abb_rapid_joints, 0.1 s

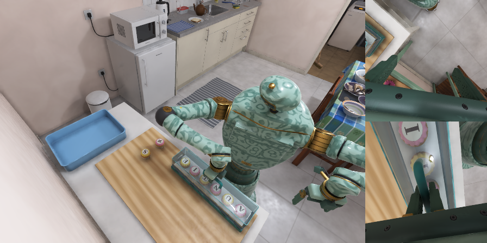R joints 119 42 -101 127 130 -100 44, 402 -150 938, 0 0 -100, -94 34 0, 13. L joints 138 60 -105 130 150 -112 116, 382 243 1023, 0 0 -100, -21 98 0, 110. Torso joints 236. Base. Camera 860 -144 1770, -64 -25 -72, -41 91 5
T_ROB_R: MoveAbsJ [118.6,42.4,-100.9,127.5,130.0,-99.8,43.9], vmax, fine, tool0;
T_ROB_R: g_MoveTo 13.5;
T_ROB_L: MoveAbsJ [138.2,60.3,-104.9,130.1,150.1,-111.9,116.2], vmax, fine, tool0;
T_ROB_L: g_MoveTo 110.0;
Set_torso [236.0];
Set_base [0.0,0.0,0.0];

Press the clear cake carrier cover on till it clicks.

T_ROB_R: MoveAbsJ [118.7,42.3,-100.8,127.4,130.2,-99.8,44.0], vmax, fine, tool0;
T_ROB_R: g_MoveTo 0.0;
T_ROB_L: MoveAbsJ [138.1,60.4,-105.0,130.2,150.0,-111.8,116.2], vmax, fine, tool0;
Set_base [0.0,0.1,0.0];
